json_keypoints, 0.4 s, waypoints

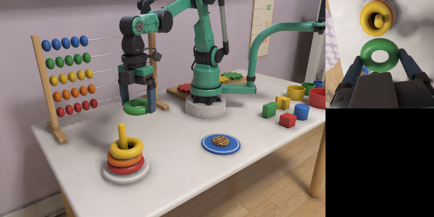R 335 -155 661, 0 0 -100, -42 -91 0, 70. Camera 887 11 898, -90 -17 -40, -17 98 -4
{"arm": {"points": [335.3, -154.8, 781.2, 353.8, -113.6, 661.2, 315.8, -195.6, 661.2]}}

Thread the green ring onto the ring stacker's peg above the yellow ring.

{"arm": {"points": [380.6, -180.1, 783.2, 397.4, -142.7, 662.8, 362.7, -219.8, 663.7]}}
